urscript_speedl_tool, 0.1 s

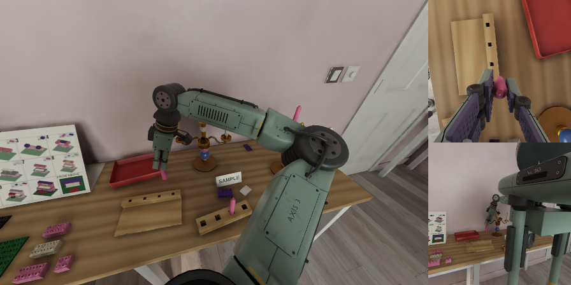R -191 362 370, -31 95 -3, -8 1 100, 17. Base. Camera 561, 0 59 80, 100 0 0

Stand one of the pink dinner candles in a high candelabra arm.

speedl(in_tool([0.004, 0.037, -0.086, -0.11, 0.00, 0.33]), a=5)
rq_move(229)
set_base([0.000, 0.000, 0.00])
